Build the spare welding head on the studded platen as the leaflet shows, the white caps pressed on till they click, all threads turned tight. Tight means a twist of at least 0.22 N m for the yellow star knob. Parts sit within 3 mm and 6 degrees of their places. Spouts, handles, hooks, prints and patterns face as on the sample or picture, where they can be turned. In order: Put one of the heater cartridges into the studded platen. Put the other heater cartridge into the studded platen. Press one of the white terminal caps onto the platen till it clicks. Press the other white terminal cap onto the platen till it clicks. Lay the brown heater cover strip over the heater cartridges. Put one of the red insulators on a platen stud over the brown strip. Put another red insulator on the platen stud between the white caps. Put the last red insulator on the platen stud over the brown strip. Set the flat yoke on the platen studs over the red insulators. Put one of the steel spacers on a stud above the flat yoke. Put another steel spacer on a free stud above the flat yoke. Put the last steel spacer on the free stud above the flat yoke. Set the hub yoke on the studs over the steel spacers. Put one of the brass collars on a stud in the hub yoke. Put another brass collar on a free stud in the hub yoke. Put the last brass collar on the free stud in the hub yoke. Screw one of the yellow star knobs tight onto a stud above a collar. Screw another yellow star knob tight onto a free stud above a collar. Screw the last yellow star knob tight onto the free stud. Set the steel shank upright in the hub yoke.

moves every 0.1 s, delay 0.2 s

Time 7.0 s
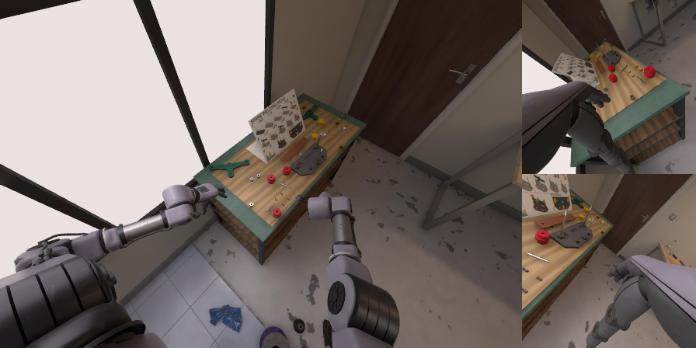C556 R562693341500600500567500574096t515488623i526605624m505606625r484606622l460602603e544601252 L447693345500600500433500426096t515512623i526395624m505394625r484394622l460398603e375621272 E542556

hold
Lm500502500
Lm500519499r501511501l500502501
Lm500544485r504542494l505524507
Lm500555462r505563467l511553495
Li500501500m500542456r504552447l512561467
Lm500519468r501523457l507539453
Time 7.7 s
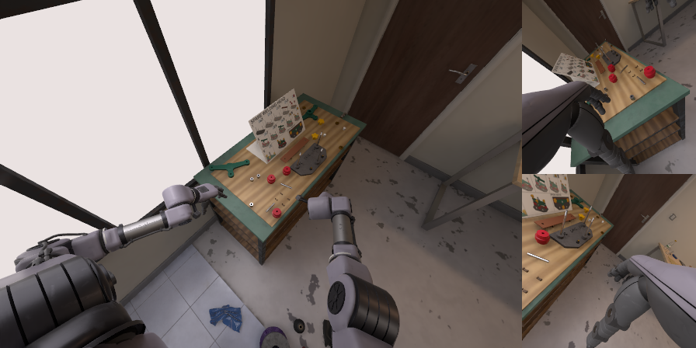C556 R562693341500600500567500574096t515488623i526605624m505606625r484606622l460602603e544601252 L447693345500600500433500426081t515512623i526395624m505438610r488436614l466424610e375621272 E542556

Lr500504478l502511465
Li500499500m500501494r500501493l499498485
Lm500500495r500500495l500499494
hold
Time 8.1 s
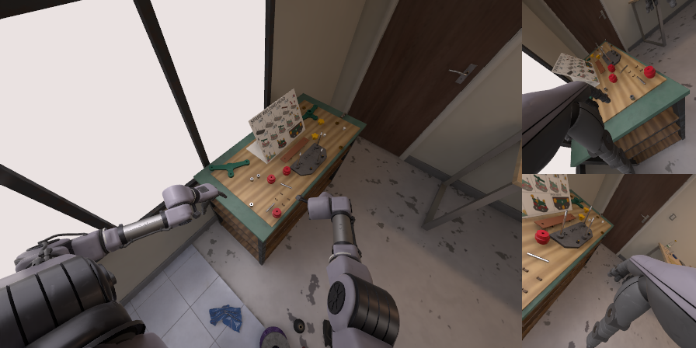C556 R562693341500600500567500574096t515488623i526605624m505606625r484606622l460602603e544601252 L447693345500600500433500426071t515512623i526395624m505457578r489461570l473462563e375621272 E542556

R502501502502501500500 Lr500499498
R505503504505502500500
R508506505509503500500
R511507506513504501500
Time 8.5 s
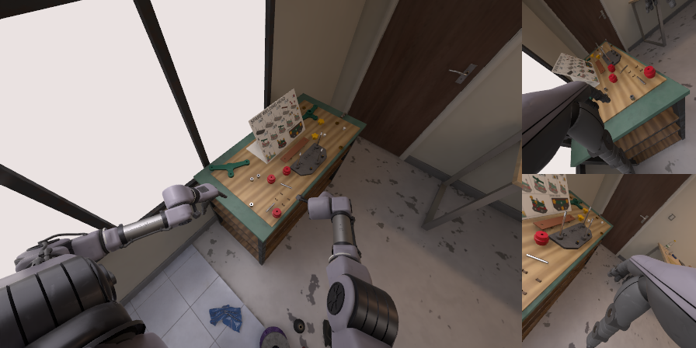C556 R563694342500600503568498574096t515488623i526605624m505606625r484606622l460602603e543603251 L447693345500600500433500426072t515512623i526395625m505457574r489460567l473462560e375621272 E542556

R515508507517505501500
R519508506520506501500
R522508503524506501500
R527505498526506500500
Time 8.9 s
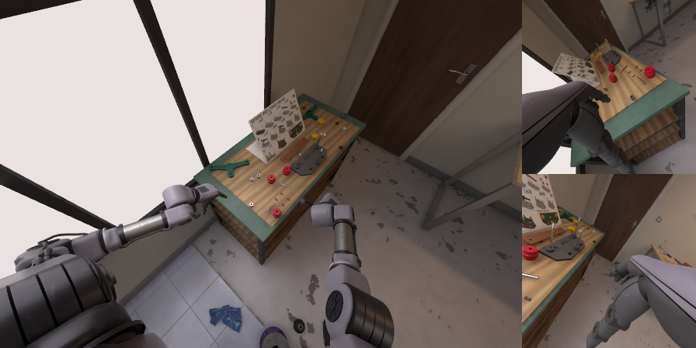C556 R569696345499597525573484567096t515488623i526605624m505606625r484606622l460602603e544611246 L447693345500600500433500426072t515512623i526395625m505457574r489460566l473462560e375621272 E542556

R530501492527505499500
R535496484528503498500
R539491475527500496500
R543485466524497494500
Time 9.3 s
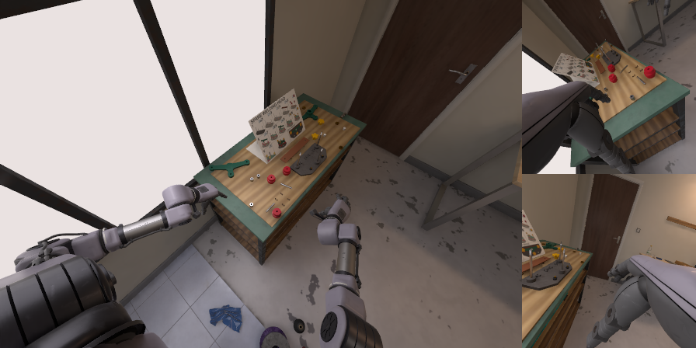C556 R581696344502581558576461551096t515488623i526605624m505606625r484606622l460602603e543625235 L447693345500600500433500426072t515512623i526395625m505457574r489460566l473462560e375621272 E542556

R545480459520494493500e503531456
R545476452516491491500e504528455
R542474446510488491500
R538475441504487491500
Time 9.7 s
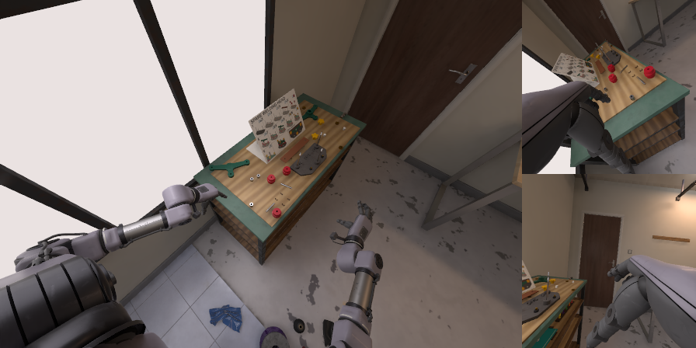C556 R599688330503561579568440543096t515488623i526605624m505606625r484606622l460602603e545638218 L447693345500600500433500426072t515512623i526395625m505457574r489460566l473462560e375621272 E542556

R533476437498486493500
R525479436492487494500
R520481434487489496500
R517482433483492497500
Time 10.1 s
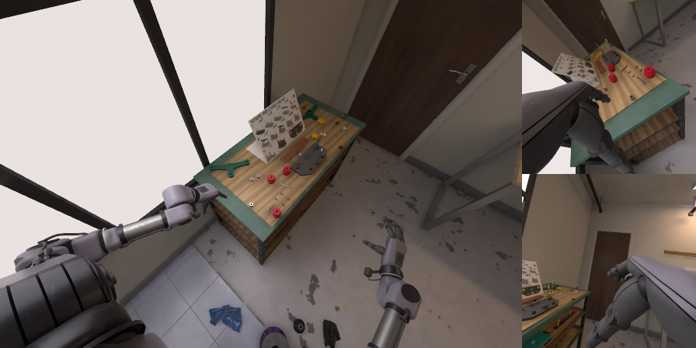C556 R612679304494562578551435556096t515488623i526605624m505606625r484606622l460602603e548646197 L447693345500600500433500426072t515512623i526395625m505457574r489460566l473462560e375621272 E542556

R515481433479496498500
R514478435478501498500
R512475437478506498500
R511472439480510497500
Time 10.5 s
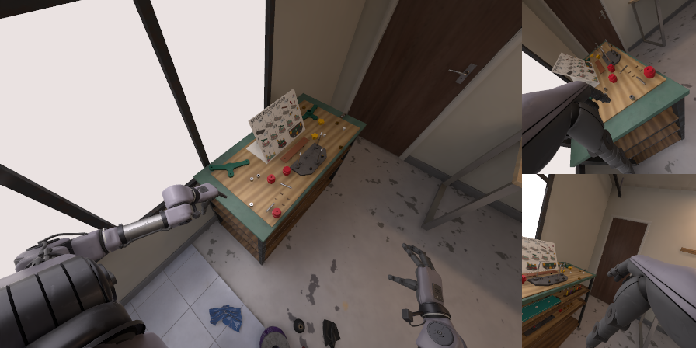C556 R618672276492582557545452575096t515488623i526605624m505606625r484606622l460602603e551647177 L447693345500600500433500426072t515512623i526395625m505457574r489460566l473462560e375621272 E542556

R509468443482514496500
R507464448485516495500
R504463455488516495500
R502462460491517494500
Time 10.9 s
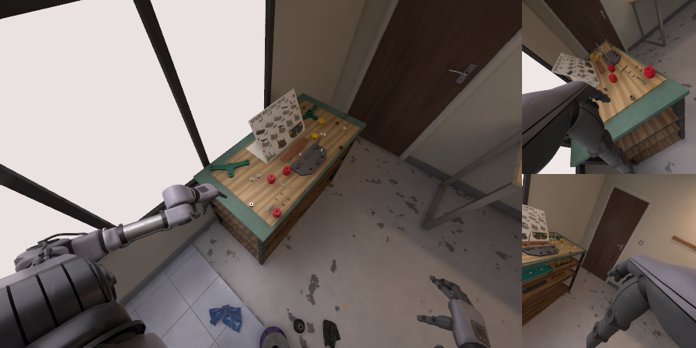C556 R622660252505594535556469577096t515488623i526605624m505606625r484606622l460602603e553645159 L447693345500600500433500426072t515512623i526395625m505457574r489460566l473462560e375621272 E542556

R500463465494516494500
R498466472497514494500
R497470477499512495500
R497475483500510495500
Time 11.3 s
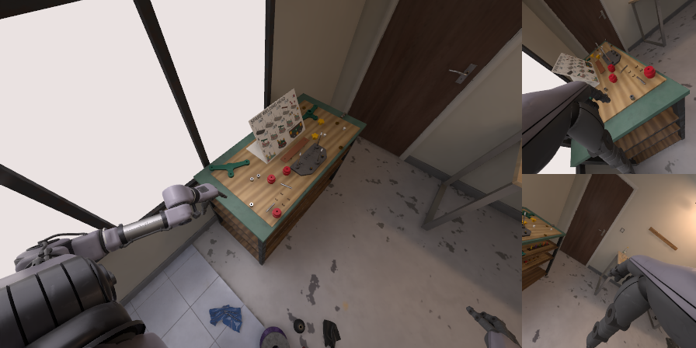C556 R623645236519595523570470565096t515488623i526605624m505606625r484606622l460602603e555641148 L447693345500600500433500426072t515512623i526395625m505457574r489460566l473462560e375621272 E542556

R497481487500508496500
R498487492500505497500
R499494496500502499500
hold
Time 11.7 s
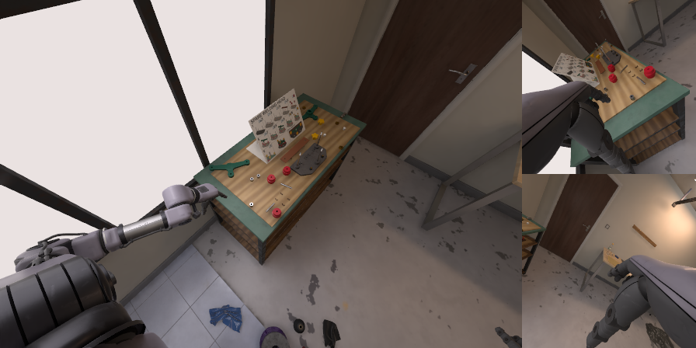C556 R622636230527594521575466556096t515488623i526605624m505606625r484606622l460602603e555639144 L447693345500600500433500426072t515512623i526395625m505457574r489460566l473462560e375621272 E542556

hold
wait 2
Rr501494501l500499500
Rr503467498l504482506
Rr505439474l510452499
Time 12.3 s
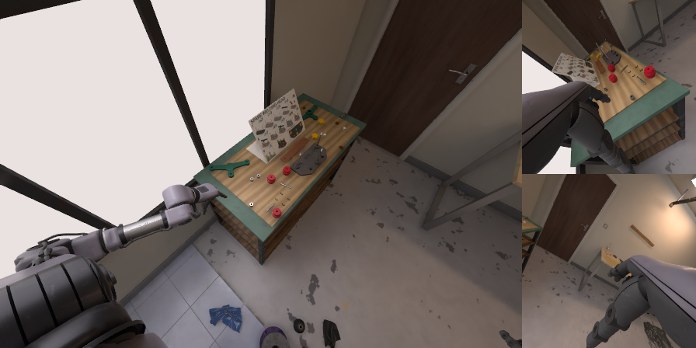C556 R622636230527594521575466556096t515488623i526605624m505606625r484606622l460602603e556638143 L447693345500600500433500426072t515512623i526395625m505457574r489460566l473462560e375621272 E542556

Rr504445453l512439474
Rr502469450l508457454
Rr500492469l503483459
Rr500499488l500499479
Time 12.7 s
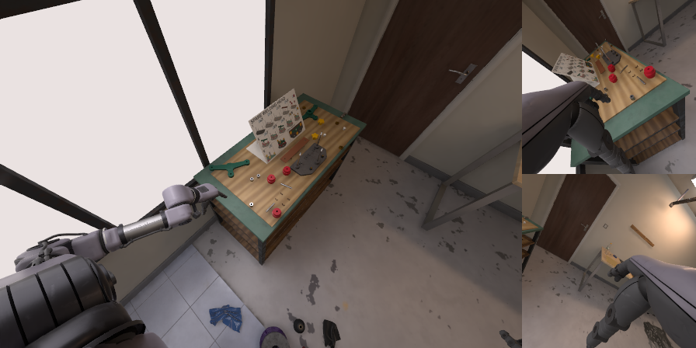C556 R622636230527594521575466556096t515488623i526605624m505606625r489543587l472544592e556638143 L447693345500600500433500426072t515512623i526395625m505457574r489460566l473462560e375621272 E542556

Rr500500495l500500493
Rt500503501i500497501m500497500 L501495500t500497501i500503501
Rt500506501i499494501m500493500r500500499 L504486501t500494501i499507501
Rt500509501i499491501m500490500 L509473503502499499500t500491501i499509501
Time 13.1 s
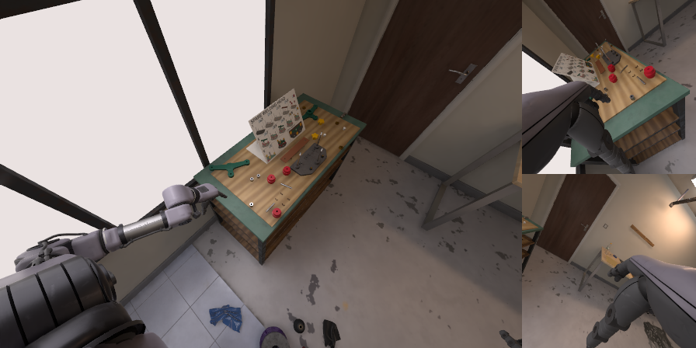C556 R622636230527594521575466556096t515488623i526605624m505606625r489540567l473537560e556638143 L447693345500600500433500426072t515512623i526395625m505457574r489460566l473462560e375621273 E542556

Rt500511501i499490500m500489500 L516461505505497497500t500489501i499510500
Rt500511500i499490500m500489500 L522454507507495495500t500489499i499510498
Rt500511500i499490500m500489500 L527452508507495494500t500489494i499510494
Rt500511500i499490500m500489500 L529451508508494493500t500489489i499510489
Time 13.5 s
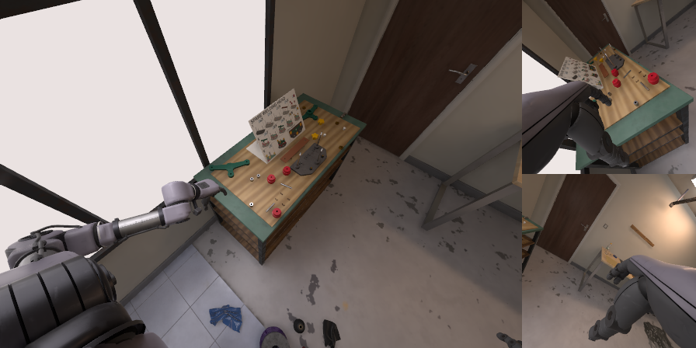C556 R622636230527594521575466556080t515499625i525594626m505595625r489540566l473537560e556638143 L452681347502600504435505424055t515501625i525407626m505457574r489460566l473462560e371613279 E542556

Rt500511500i499489500m500489500 L530452508508494494500t500490486i499510487
Rt500511500i499489500m500489500 L529453509508495494500t500490489i499509490
Rt500510500i499489500m500489500 L531452509508495494500t500490494i499509495
Rt500509500i499489500m500489500 L530455509508495494500t500490498i499510498
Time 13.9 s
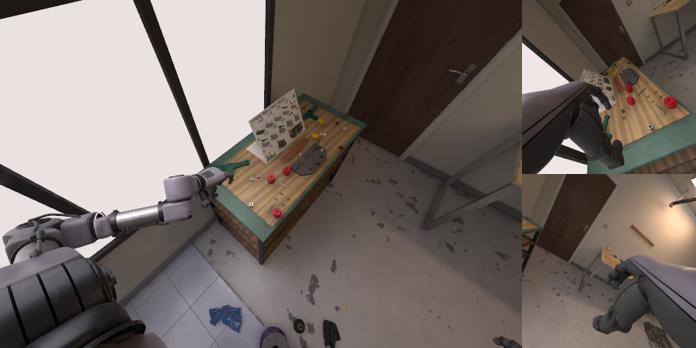C556 R622636230527594521575466556053t515512625i524581626m505581625r489540566l473537560e556638143 L464661351510598516443519420033t515487612i524421613m505457574r489460566l473462560e375615283 E542556

Rt500508500i499494500m500495500 L531456508507495494500i499510499
Rt500503500i500496500m500496500 L527461508506496496500i499506500
Rt500503500 L521470506504497498500t500499500i500505500
Rt500504499i500496499m500496499r500500499 L513483504
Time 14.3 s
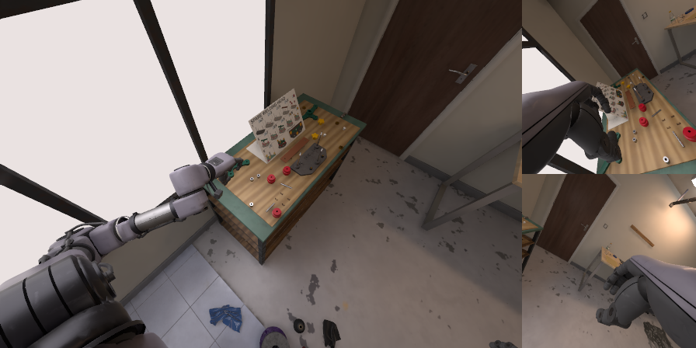C556 R622636230528594520575466556032t515523625i522570626m505570625r489540566l473537560e556639143 L476642355517595527451532419016t515476609i523433610m505457574r489460566l473462560e393633281 E542556

Rt500502500i500500499m500499500r500501500 L506492502t500499500
Rr500500501 Lt500497500
Ri500502500r500500501 Lt500496500
Rm500501500 Lt500499499i500502499r500500499
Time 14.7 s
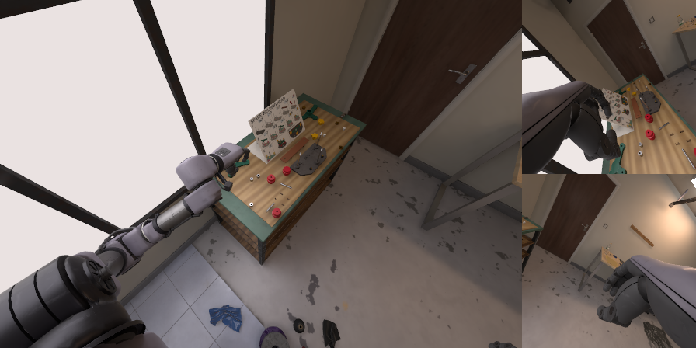C556 R622636230528594521575466556026t515526624i522567625m505567625r489540566l473537560e556638143 L481636357517594529452534419013t516475609i522437610m505457574r489460566l473462560e403639281 E542556

L500500500i500499500
Lt500499500i500499500 B502498502
B505494504
Lr500500501 B509491507
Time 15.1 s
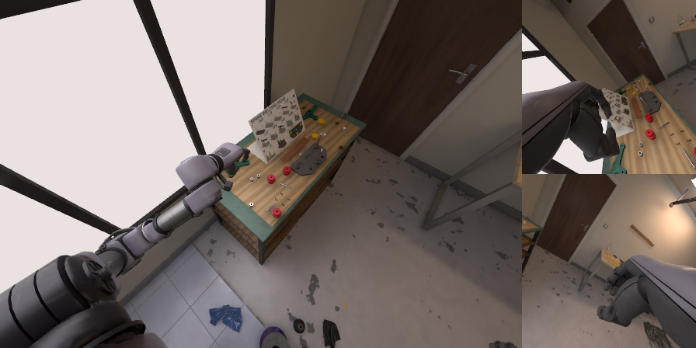C556 R622636230527594521575466556028t515525625i522569625m505568625r489540567l473537560e556638143 L481636356517594529452534419011t516473608i522437609m505457574r489460566l473462560e403639281 E542556

B511488509
B514485511
B517481514
B520478516
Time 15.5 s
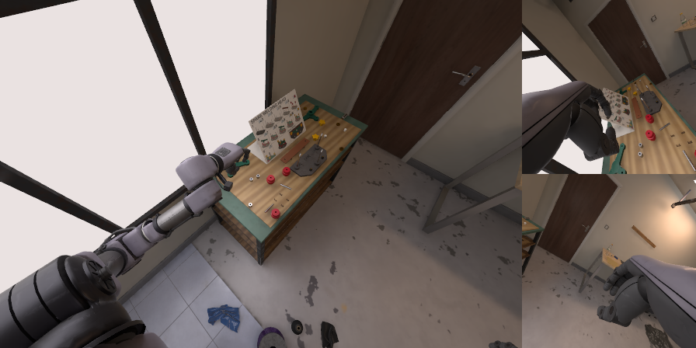C556 R630639231527594521575466557028t515525625i522569625m505568625r489540567l473537560e565641144 L488638356517594530453534418010t516471609i522436610m505457574r489460566l473462560e410641280 E542556

B523476518
B526473520
B528471522
B531467525
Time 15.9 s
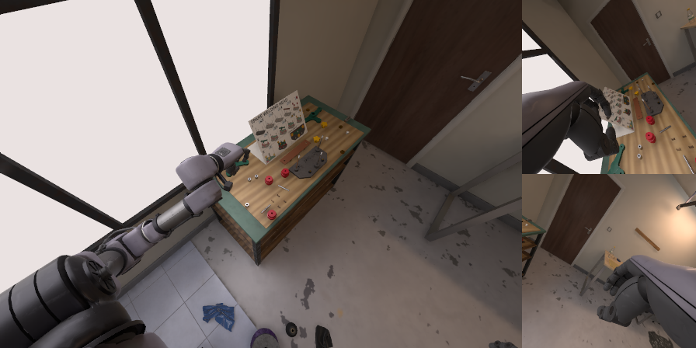C556 R626639227527594521575466557028t515525625i522569625m505568625r489540567l473537560e561642140 L484639352517594530453534418010t516471609i522436610m505457574r489460566l473462560e406642276 E542556

B533465526
B535463528
B538460530
B540459532
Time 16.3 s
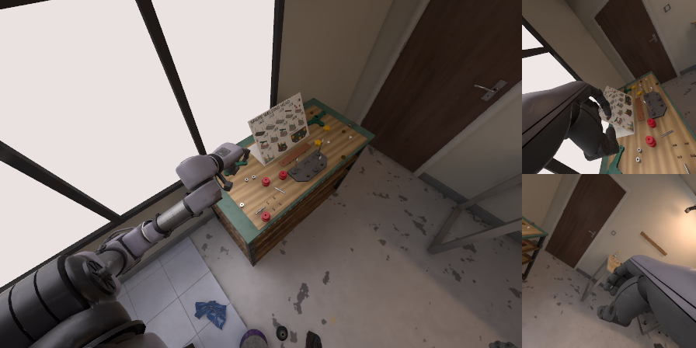C556 R628640227527594521575466557028t515525625i522569625m505568625r489540567l473537560e563642140 L485640352517594530453534418010t516471609i522436610m505457574r489460566l473462560e408642276 E542556

B543456534
B544454535
B546452536
B548450538
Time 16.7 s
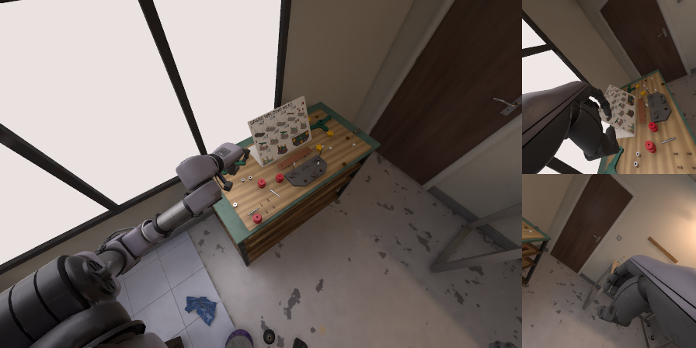C557 R627640230527594521574466558028t515525625i522569625m505568625r489540567l473537560e562643142 L483640354517594530454534418010t516471609i522436609m505457574r489460566l473462560e406643277 E542556

B550448539
B552447540
B553447541
B554446542
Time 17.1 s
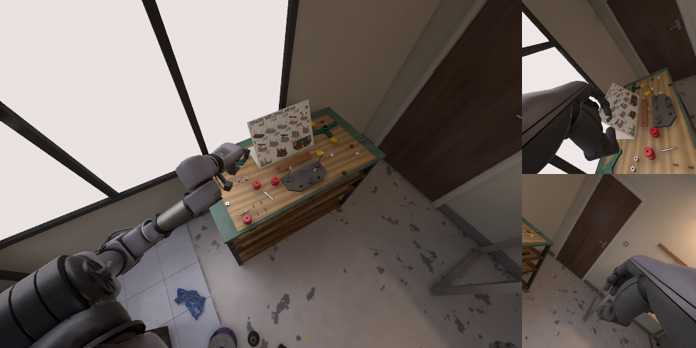C556 R634636227527594521574466558028t515525625i522569625m505568625r489540567l473537560e569639139 L490636351517594530454534418010t516471609i522436610m505457574r489460566l473462560e413639274 E542556

R500500500 B555444543
B554444543
B556443544
B556443544
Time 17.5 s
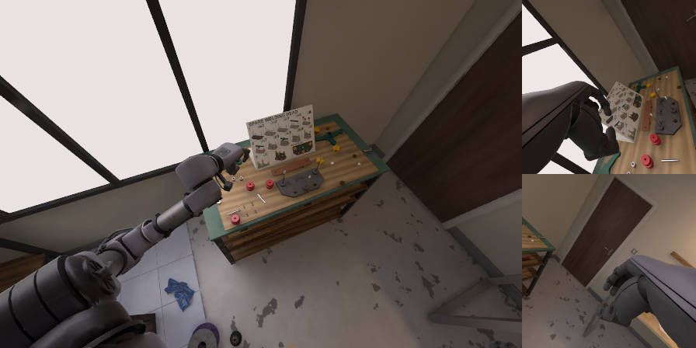C556 R631640229527594521574466558028t515525625i522569625m505568625r489540567l473537560e566642142 L487640354517594530454534418010t516471609i522436610m505457574r489460566l473462560e410643277 E542556

B557442544
B557442544
B557442544
B556443544
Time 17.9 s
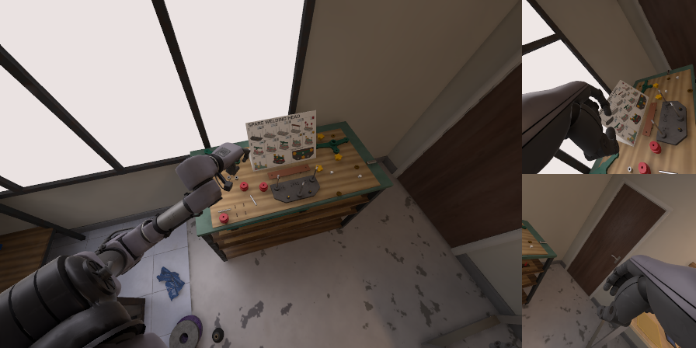C556 R631641231527594521574466558028t515525625i522569625m505568625r489540567l473537560e567643142 L486641353516594530455534418010t516471609i522436610m505457574r489460566l473462560e410644276 E542556

B555444544
B555444543
B555444542
B554445542
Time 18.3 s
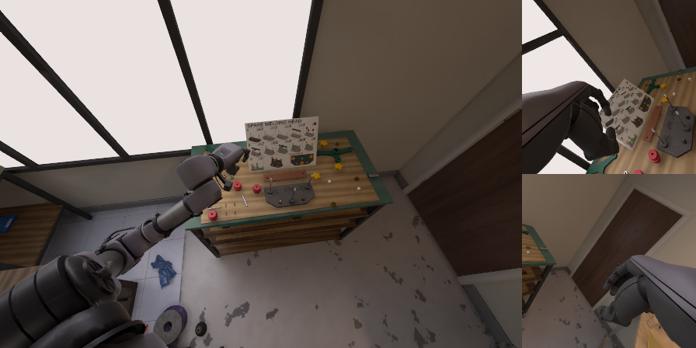C556 R632635233527594521574466558028t515525625i522569625m505568625r489540567l473537560e568638144 L487635355516594530455534418010t516471609i522436610m505457574r489460566l473462560e411638278 E542556

B552447541
B550448540
B549450538
B548451537
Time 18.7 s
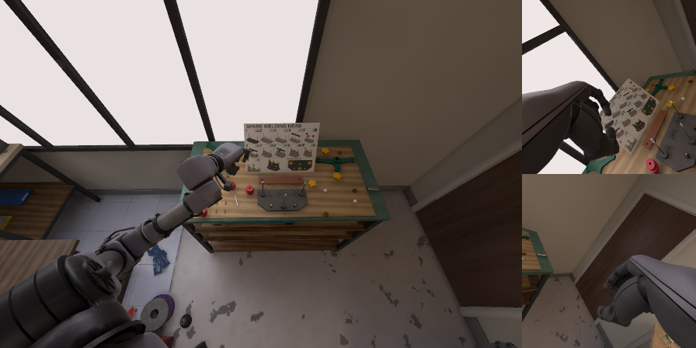C556 R627639230527594521574466558028t515525625i522569625m505568625r489540567l473537560e563642142 L483639354516594530454534418010t516471609i522436610m505457574r489460566l473462560e406642276 E542556

B547452537
B545454536
B543455534
B540458532
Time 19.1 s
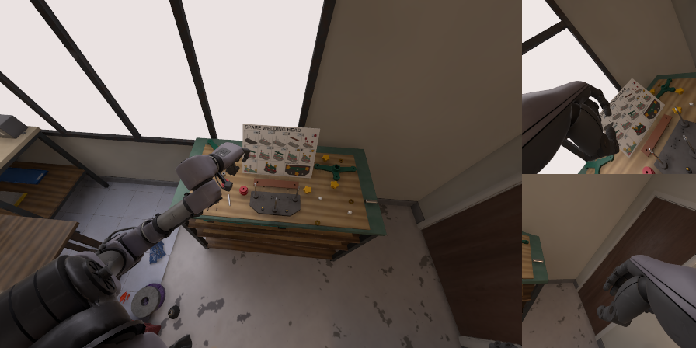C557 R627636230528594520576466556028t515525625i522569625m505568625r489540567l473537560e560638144 L486636358517594529452534419010t516471609i522436610m505457574r489460566l473462560e407638283 E542556

B538460530
B536462529
B534464527
B531467525
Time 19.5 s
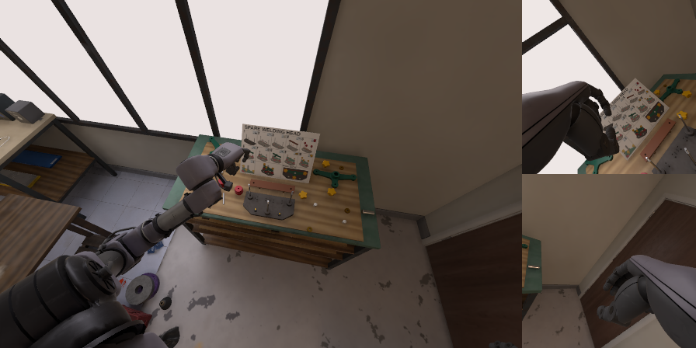C556 R623641229527594521574466557028t515525625i522569625m505568625r489540567l473537560e558643141 L480641353517594530454534418010t516471609i522436610m505457574r489460566l473462560e403644277 E542556

B529469523
B526473520
B524475518
B521478516
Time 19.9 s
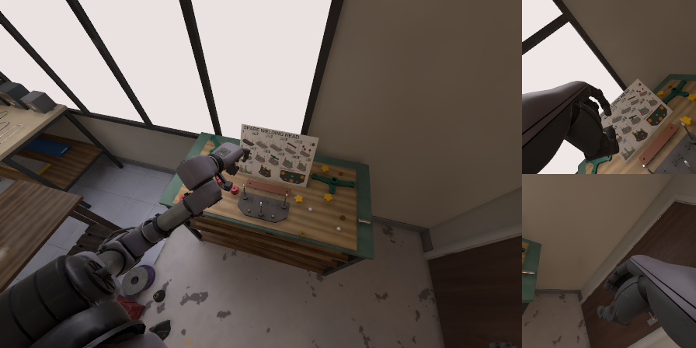C556 R625639229527594520575466556028t515525625i522569625m505568625r489540567l473537560e559641142 L483639355517594529453534419010t516471609i522436610m505457574r489460566l473462560e405642280 E542556

B517481514
B514485512
B511488510
B508491507
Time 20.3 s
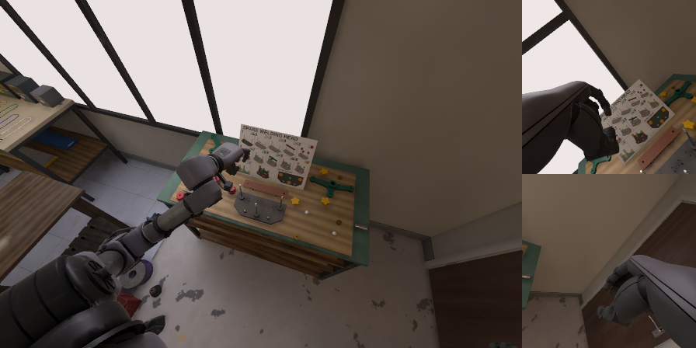C556 R624638225528594520576466556028t515525625i522569625m505568625r489540567l473537560e557640139 L484638353517594529452534419010t516471609i522436610m505457574r489460566l473462560e405640278 E542556

B505494504
hold
hold
hold
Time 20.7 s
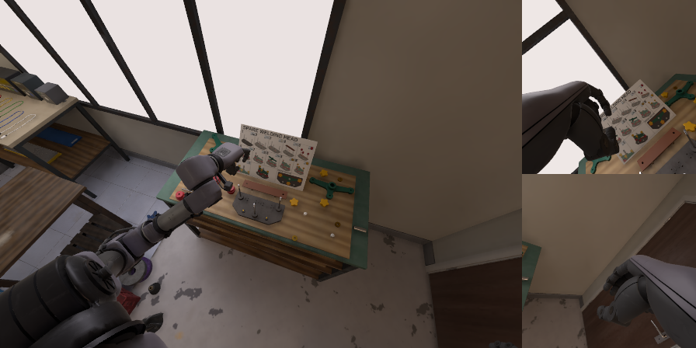C556 R626642225528594520576466556028t515525625i522569625m505568625r489540567l473537560e559644138 L486642352517594529452534419010t516471609i522436610m505457574r489460566l473462560e407645278 E542556

R500501500 L500501500
R500505500e500505500 L500505500e500505500
R500512500e500512500 L500512500e500512500
R500520500e500519500 L500520500e500519500
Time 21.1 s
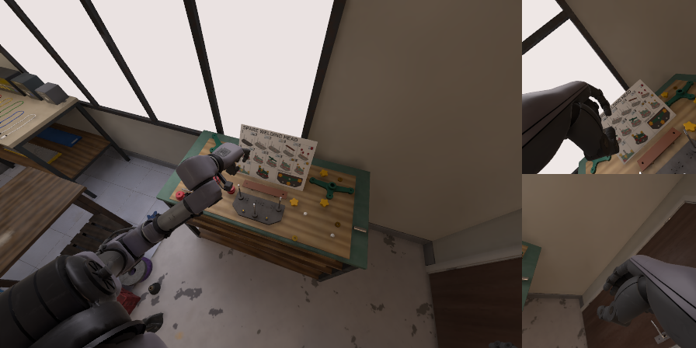C556 R626643225528594520576466556028t515525625i522569625m505568625r489540567l473537560e558645138 L485643352517594529452534419010t516471609i522436610m505457574r489460566l473462560e406645278 E542556

R500525500e498523500 L500525500e501523497
R500526500e497524501 L500527500e501524496
R500523500e498523501 L500524500e500523498
R500522500e500522500 L500522500e500522500
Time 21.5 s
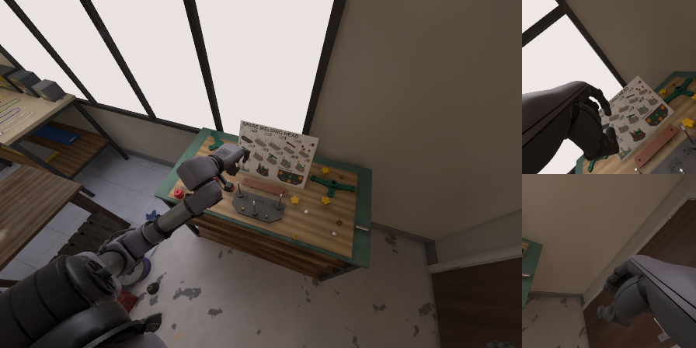C556 R622648220528594520576466555028t515525625i522569625m505568625r489540567l473537560e554649135 L483648349517594529451534419010t516471609i522436610m505457574r489460566l473462560e404650273 E542556

R500521500e501521500 L500520500e500521501
R500521500e501521500 L500521500e500521500
R500523500e500523500 L500523500e500523499
R500523500e500523500 L500523500e500523500
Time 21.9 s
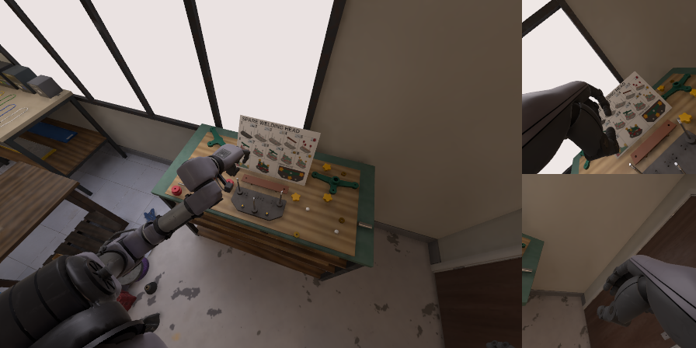C556 R623643227528594520576466556028t515525625i522569625m505568625r489540567l473537560e555644141 L482643355517594529452534419010t516471609i522436610m505457574r489460566l473462560e404645278 E542556

R500522500e500522500 L500522500e500522500
R500521500e501521500 L500521500e500521501
R500521500e501522500 L500521500e500522501
R500518500e504521500 L500518500e500521504
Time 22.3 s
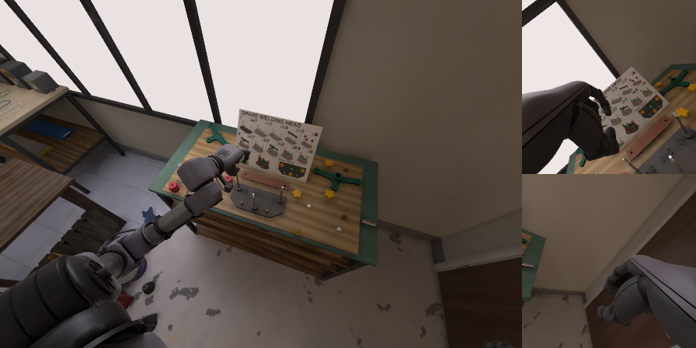C557 R620645227528594520575466556028t515525625i522569625m505568625r489540567l473537560e552647141 L478645355517594529452534419010t516471609i522436610m505457574r489460566l473462560e400647278 E542556

R500511500e505515500 L500511500e499515505
hold
hold
hold
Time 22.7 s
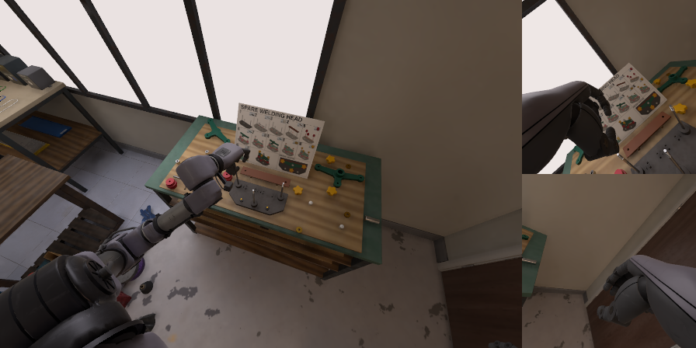C557 R618638227528594520576466555028t515525625i522569625m505568625r489540567l473537560e551641141 L478638355517594529452534419010t516471609i522436610m505457574r489460566l473462560e399641281 E542556

hold
hold
E496501
E477507
E445516
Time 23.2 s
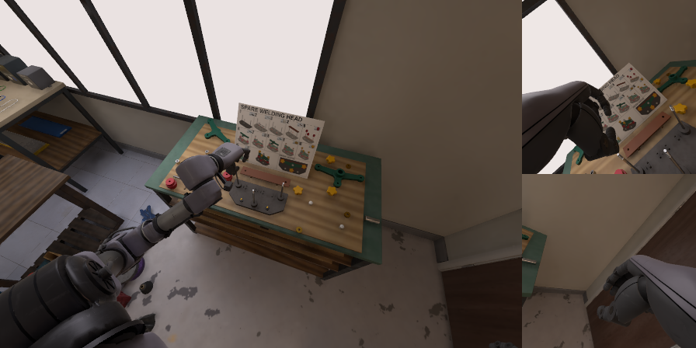C556 R618638227528594520576466555028t515525625i522569625m505568625r489540567l473537560e551640141 L478638355517594529452534419010t516471609i522436610m505457574r489460566l473462560e399641281 E542556

E411527
E384534
E374538
E384534
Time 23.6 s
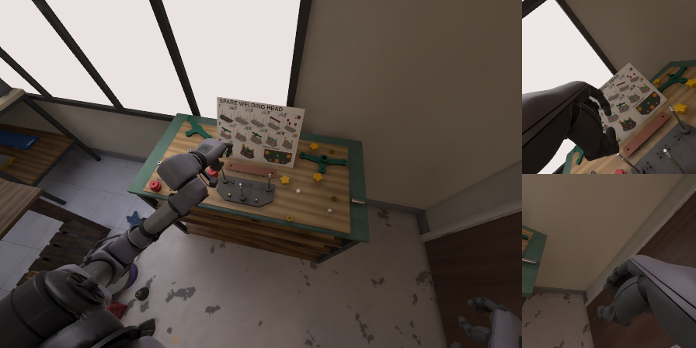C558 R621641243525594523569466564028t515525625i522569625m505568625r489540567l473537560e564643150 L466641354514594531462534414010t516471609i522436610m505457574r489460566l473462560e396644270 E529560

E412526
hold
hold
hold
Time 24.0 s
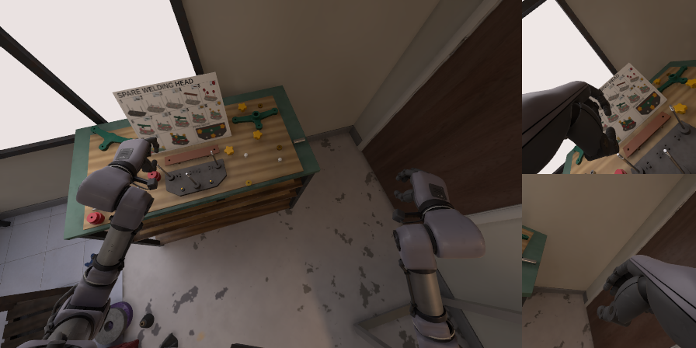C566 R604637300511594532530466589028t515525625i522569625m505568625r489540567l473537560e599640191 L416637324497594534507534406010t516471609i522436610m505457574r489460566l473462560e394640217 E503568

hold
hold
hold
hold
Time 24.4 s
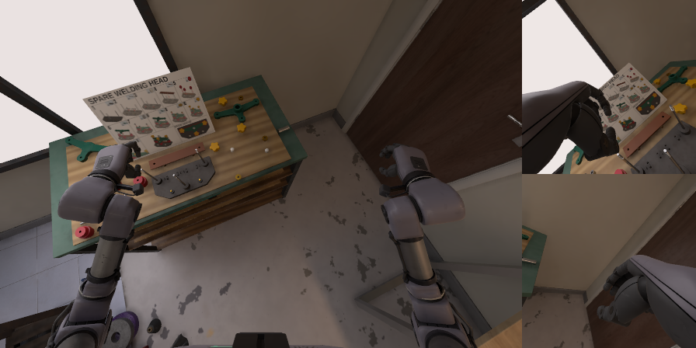C568 R596635311507594533520466592028t515525625i522569625m505568625r489540567l473537560e603638202 L406635314494594533517534408010t516471609i522436610m505457574r489460566l473462560e396638205 E500569

L494507499
L487515497499502500500
L476526494497506501500
L469534492496511501500
L466539492494515501500
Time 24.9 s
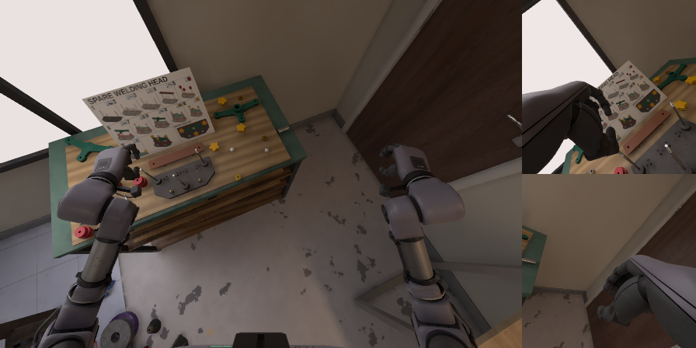C568 R596635311507594533520466592028t515525625i522569625m505568625r489540567l473537560e603638202 L401641312494595532514532406010t516471609i522436610m505457574r489460566l473462560e385629199 E500569

L466540492493517501500
L465541492493518501500
L465540492493518501500
L465540492493517502500
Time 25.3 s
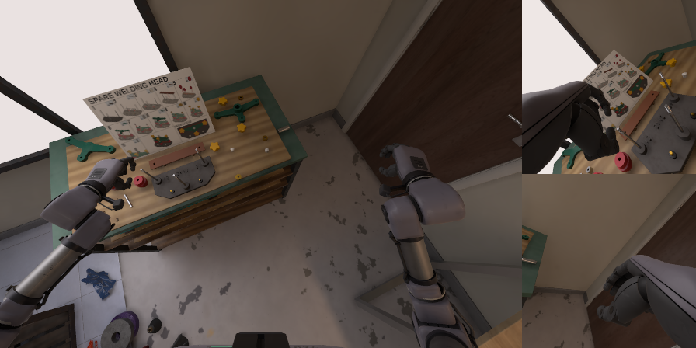C568 R596635311507594533520466592028t515525625i522569625m505568625r489540567l473537560e603637202 L387657309498597524492524403010t516471609i522436610m505457574r489460567l473462560e365600196 E500569

L467538493493516502500
L468539493493516502500
L469539493493517501500
L470539493492518501500
